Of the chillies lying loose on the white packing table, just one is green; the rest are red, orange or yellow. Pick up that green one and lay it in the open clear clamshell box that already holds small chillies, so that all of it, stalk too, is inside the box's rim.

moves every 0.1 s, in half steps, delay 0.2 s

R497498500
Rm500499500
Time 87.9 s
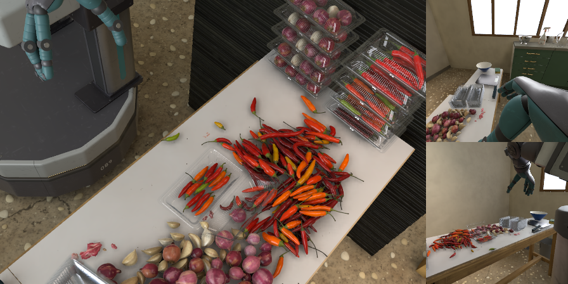C559 R466622357537581454422500437093t515490622i521603619m504605623r487605619l472601598e448594413

Ri498500500m500485501r500493502l500498501
Ri496500500m500461494r500464501l501481507
Ri495500500m501442477r501442485l504457503
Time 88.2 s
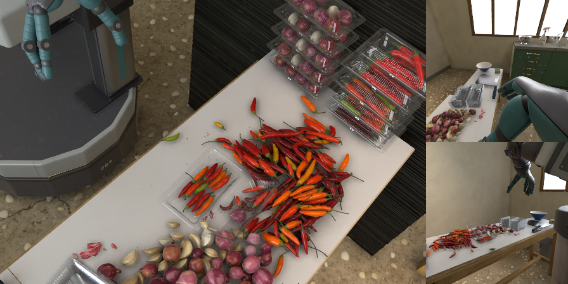C559 R466622357537581454422500437093t515490622i521603619m504604623r487605620l472601598e448594413

Rm502449466r503439464l509440482
Rm502471471r504462462l509452467
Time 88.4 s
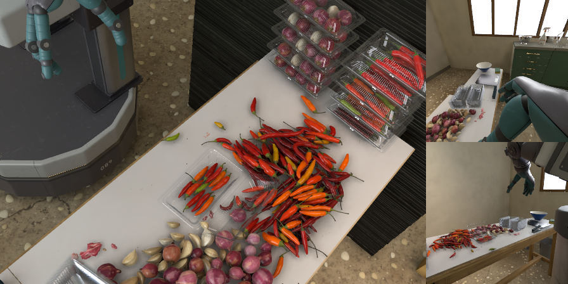C559 R466622357537581454422500437085t515490622i518603619m504578621r487583623l472590603e448594413

Rr503484472l507474470
Rm501497493l503493484
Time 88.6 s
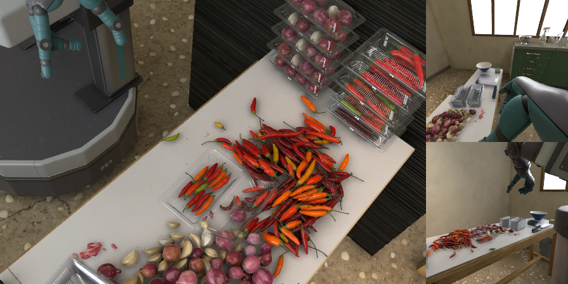C559 R466622357537581454422500437067t515490622i516603619m505542598r490540599l477547595e448594413

Rr500499494
R503512498502494503500t500504500i499497501l501500498
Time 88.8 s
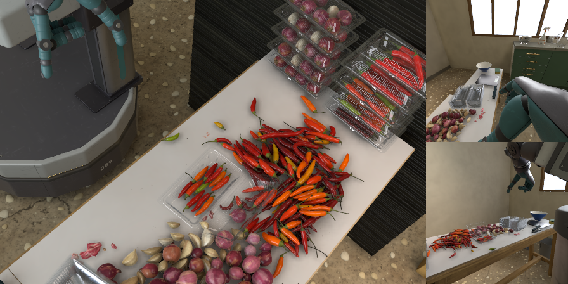C559 R466622357537581454422500437065t515490622i516603619m506537589r491532582l481533574e448594413

R512532496508484507500t500508500i499494502
R525552496511472511500t500510500i499491503
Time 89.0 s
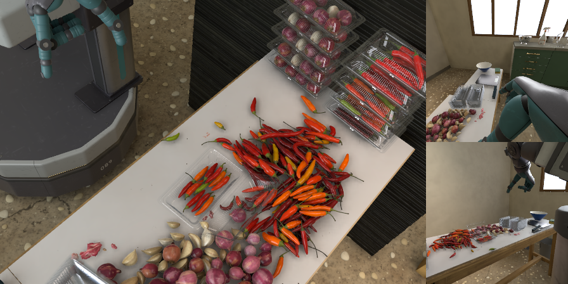C559 R466622357537581455423500436064t515490622i516603619m506537587r491532579l481533572e448594413

R539570498514460515500t500510499i500490502
R544578501514452515500t500510496i500490497
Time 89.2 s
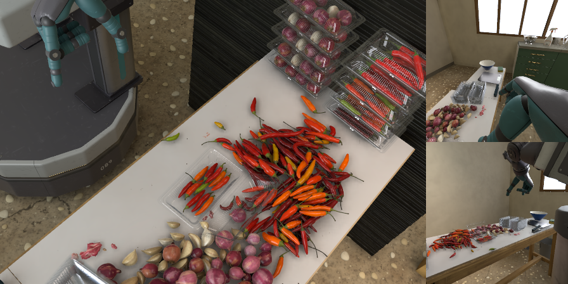C559 R469627357537584461428499431057t515496622i515599620m507537587r491532579l481533571e449596412

R546578504514448515500t500511489i500490491
R547580509513444513500t500510487i500490486
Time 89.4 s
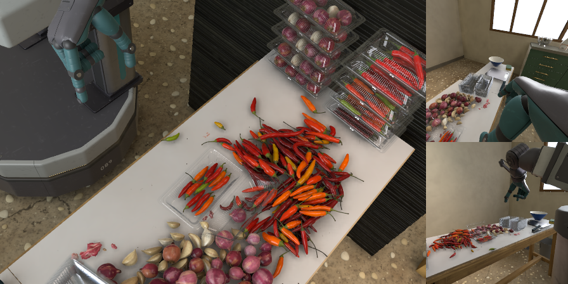C559 R474635357538588471441499420047t515502622i515592621m507537587r491532579l481533571e449601410

R548580513510442510500t501510489i501490487
R544580517507444509500t501506494i501496493
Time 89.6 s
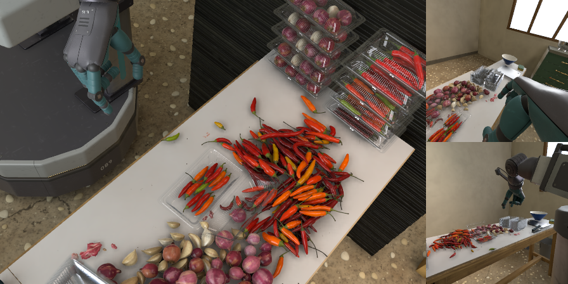C559 R479645358537591483458500409036t515510615i515585616m507537587r491532579l481533571e450607408

R540580519506446508500t501505497i501496497
R534582521505448504500t500503499i500499500r500499499
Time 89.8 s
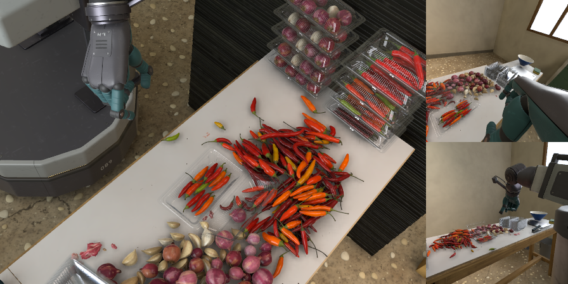C559 R485654360535593494479502402027t516516608i516579607m507537587r491532579l481533571e450613406

R528586523504452502500t500509498i501492497m500499497r500499496l501499497
R521588524502458503500t500501499i500499499m499500500r500500499l501500500
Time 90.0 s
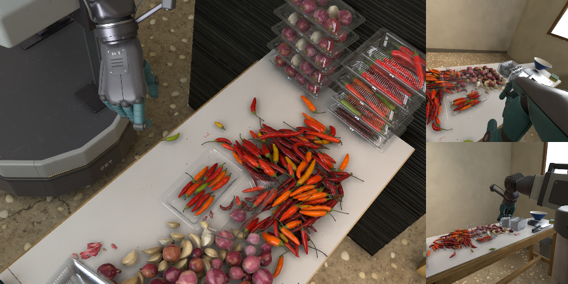C559 R489663363533594503499504400024t517518607i516578606m507537587r491532579l481533571e450619405

R512590526504464505500m500500501
R501582524506476505500r500500501
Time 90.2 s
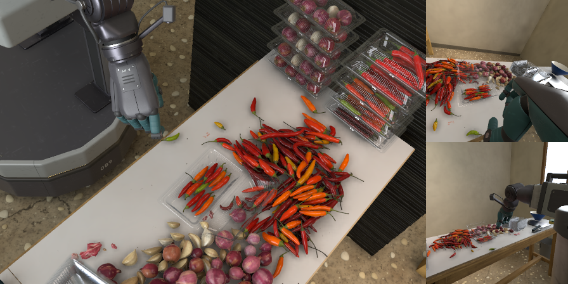C559 R492673365530595510516505401017t516522606i517574605m507536585r491531577l482532569e450626404

R492568519506488505500m500500501
R487550513506496505500
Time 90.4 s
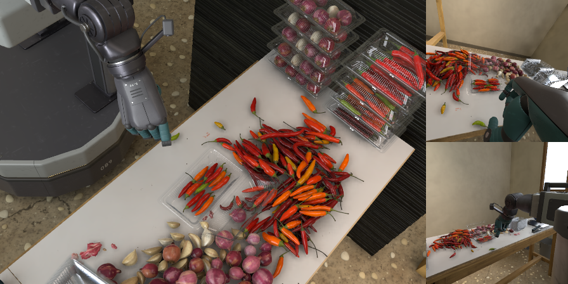C559 R494684368526595515528507404020t516520605i517576605m506536586r491532578l482532570e449634403

R489534509505500504500
R491518505502500503500
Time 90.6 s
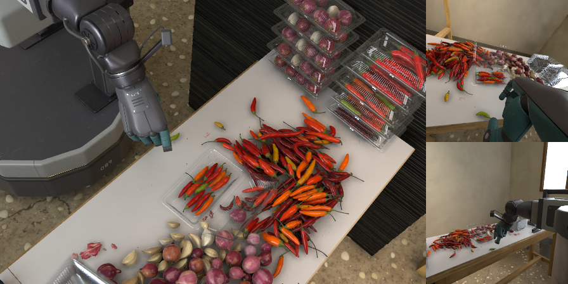C559 R493691370524595518531510405021t516520605i516576605m506536587r491531578l482532571e449640403

R494506502
hold
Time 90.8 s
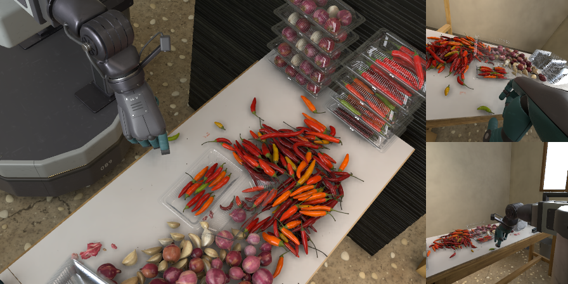C559 R492694371523595519531512406021t516520605i516576605m506536587r491531578l482532571e449642403

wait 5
R504502499498498497500t500502499i500498500
R513510500495498496500t501504498i501495500
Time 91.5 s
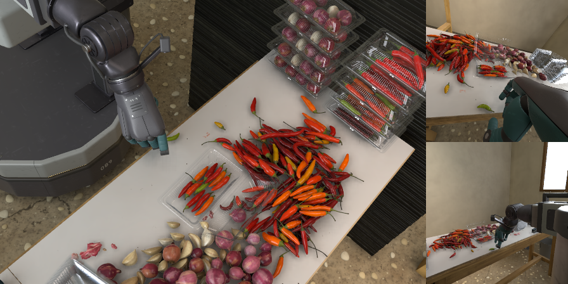C559 R491694371522596519531512406021t516520605i516576605m506536587r491531578l482532571e448643403

R517518502495498496500i501492500
R515522503495498496500t501505499i501495500
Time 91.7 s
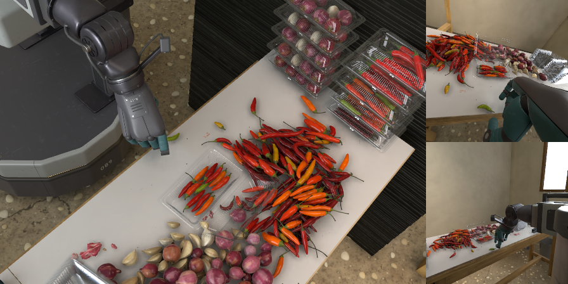C559 R492695371523595519531511406021t516520605i517576605m506536587r491531578l482532571e449643404

R510522503t500505500i500495500
R506516501499500498500
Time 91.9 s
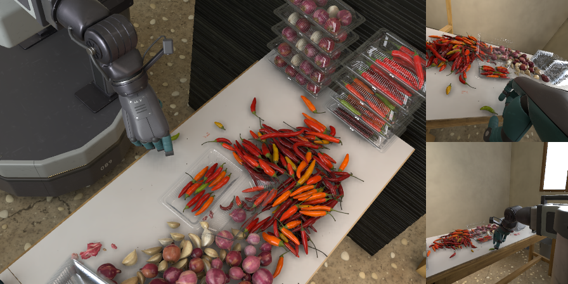C559 R494697371524596517532509406016t517523604i517572605m506536587r491531578l482532571e450646404

R503510500i500497500
R501506502t500502500
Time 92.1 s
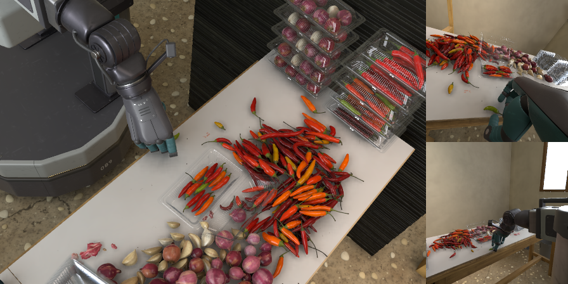C559 R495699372524596516532507406012t517526604i518569605m506536587r491531578l482532571e451648405

R498502501t500501499i500496498m500500499r500500499l501500499
Rt501506497i502491496m500498496r500499496l501499496
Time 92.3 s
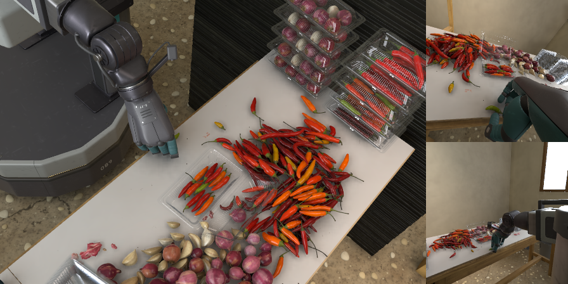C559 R496701372525596516533507406008t517528604i518567605m506536587r491531578l482532571e451650405

Rt501509496i502489495m500498496l502499496
Rt500499501i499503502m500501501r500500501l500500502
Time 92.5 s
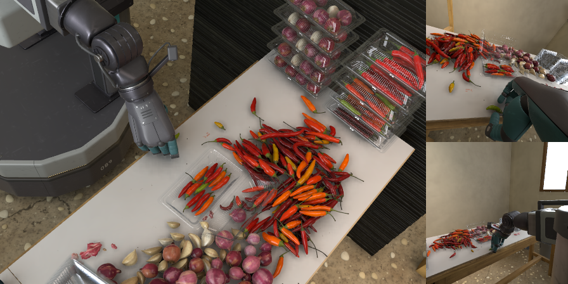C559 R496701372525596516532507406007t517529604i518566605m506536587r491531578l482532570e451650405

Rt500497503i499502503m500502503
Rt500499503i500499502
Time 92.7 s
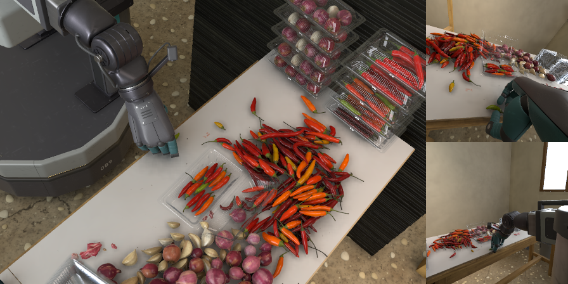C559 R496701372525596516532507406000t518533601i519559602m506534584r491531576l482532567e451650405

Rt500503501i501496500
Rt500505500i501495499
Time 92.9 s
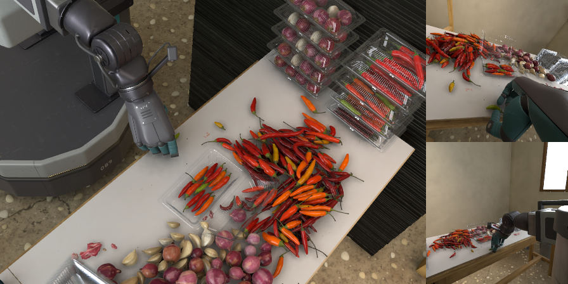C559 R496701372525596516532507406002t518532603i518562604m506536585r491531578l482532570e451650405

Rt500505500i501495499
hold
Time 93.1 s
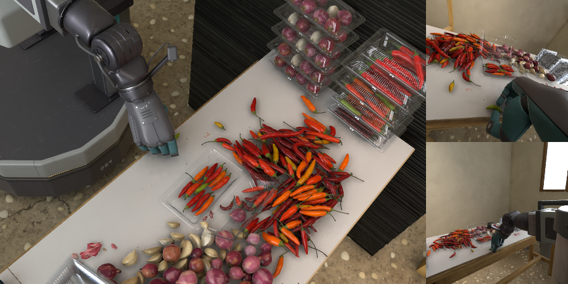C559 R496701372525596516532507406000t518533604i519559604m506536586r491531579l482532571e451650405

Ri500496499
Rt500500498i500498499m500500499r500500498l501500499
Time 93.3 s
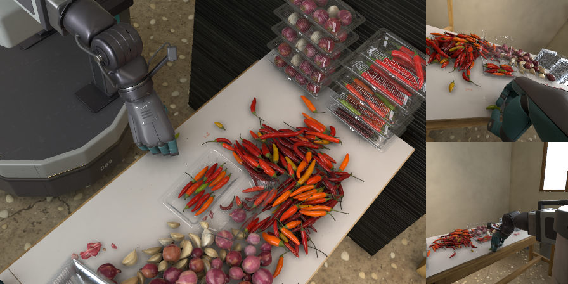C559 R496701372525596516532507406000t518536604i520556603m506536586r491531579l482532571e451650405

Rt500502497i500497498m500498496r500499496l502500497
Rl502499496
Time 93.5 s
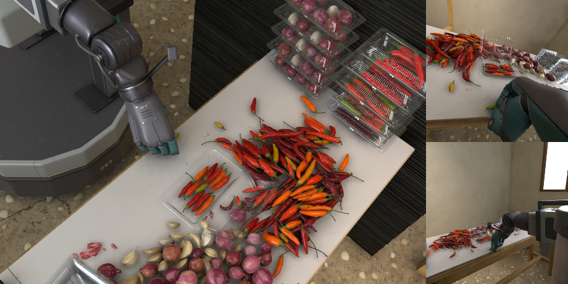C559 R496701372525596516532507406000t518537605i520555603m506536586r491531579l482532571e451650405

Rt501505498i501496498m500498496r500499496l502499496
Rt500504498m500498496r500499496l501499496
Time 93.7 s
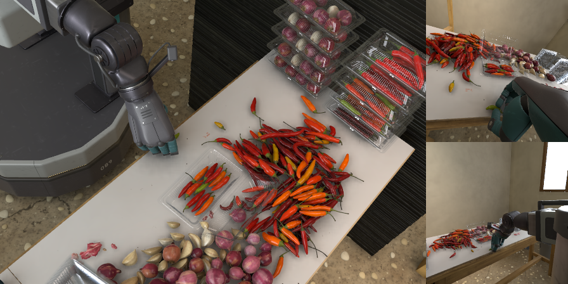C559 R496701372525596516532507406000t518536604i519554603m506536585r491531577l482532569e451650405

Rm500498496r500499496l501499496
Ri501496497m500499496r500499496l501500497
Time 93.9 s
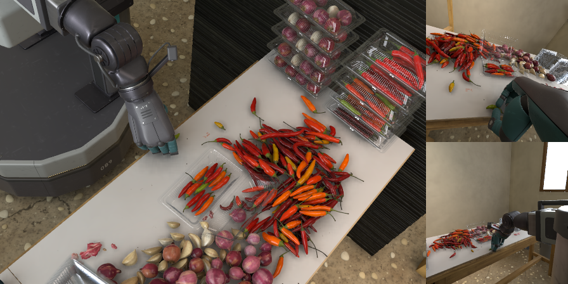C559 R496701372525596516532507406000t518537604i519554603m506535583r491530575l483531566e451650405

R500490500m500499496r500499496l501500497
R499482498m500499496r500499496
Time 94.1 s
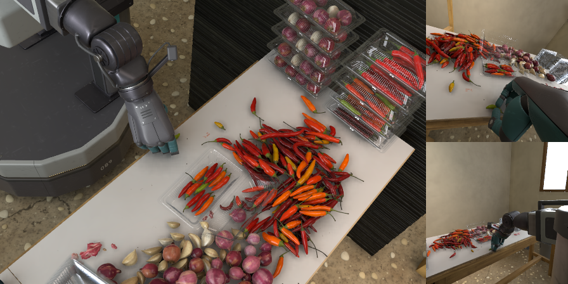C559 R496701372525596516532507406000t518537604i520555603m506533580r492530573l483530564e451650405

R498472497
R499464493m500500497r500500496l500501499
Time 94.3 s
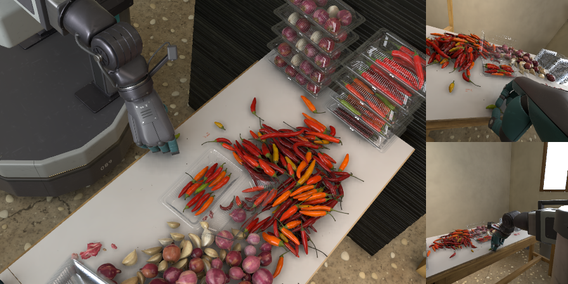C559 R496700372525596516532507406000t518538604i520555603m506533578r492529571l483530562e451649405

R506456478500504500500
R509452460500506500500
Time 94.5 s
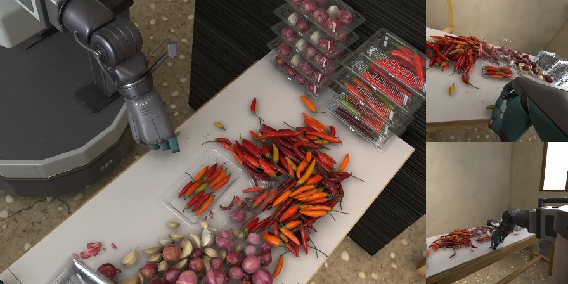C559 R496698372525596516532507406000t518538604i520555603m506532575r492529569l484530560e451647405

R513460445500508500500
R516474436499512498500m500500499r500500497l501500500
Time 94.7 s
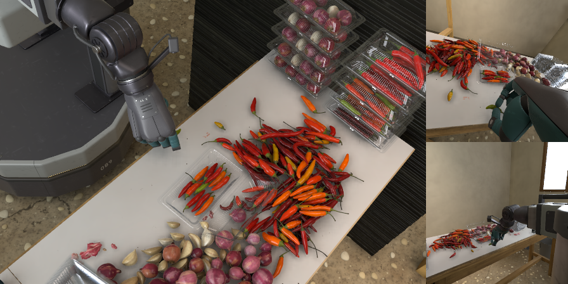C559 R497693369525596515531507405000t518538604i520555603m506532574r492529568l483531559e452643403

R518486432499514498500
R519496430500514500500
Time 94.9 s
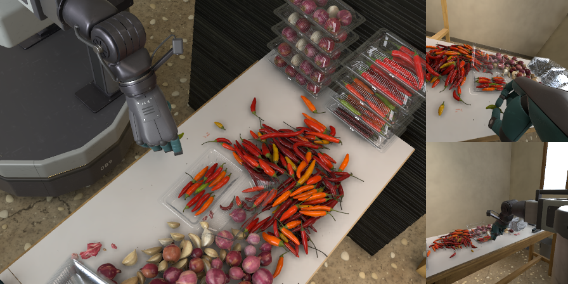C559 R498688363525596515528507404000t518538604i520555603m506532574r492529567l483531559e455639398

R519502430500514500500
R517508434499514498500
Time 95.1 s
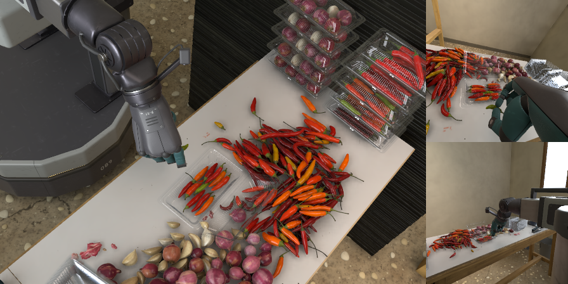C559 R501687356526596513523507403000t518538604i520555603m506532573r492529567l483531559e458638392

R514512443499510498500
R511514456499506498500
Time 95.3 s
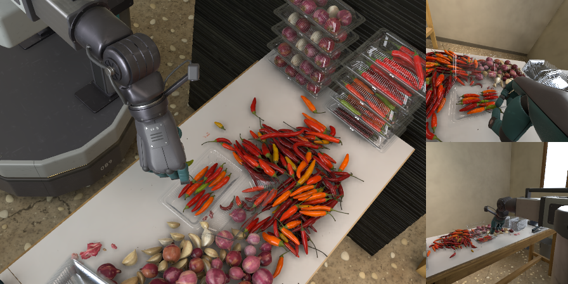C559 R503687348526596513518508402000t518538604i520555603m506532573r492529566l483531558e462638385

R507514469497504500500
R502512483
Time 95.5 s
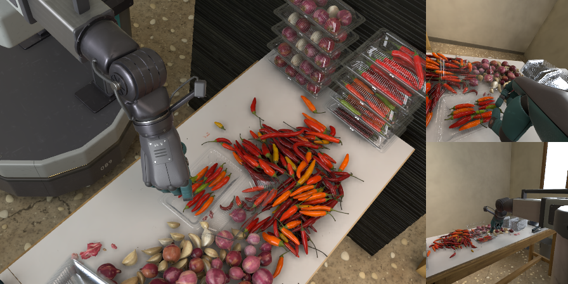C559 R505689341527595511514508401000t518538604i520555603m506532573r492529566l483531558e465640380

R499506493
R499502498
